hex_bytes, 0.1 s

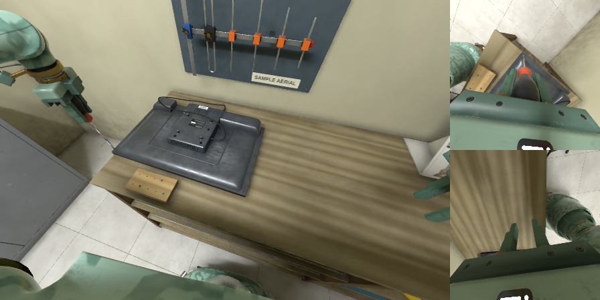R 370 294 100, -1 100 0, -20 -1 -98, 30. L -440 340 399, -4 100 1, -14 -2 99, 35. Base. Head 11 53. Camera 1262, 0 80 60, 100 0 0

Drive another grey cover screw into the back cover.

800800800800800800BA87FF7FD80C7E87FF86DFFF800800800800800
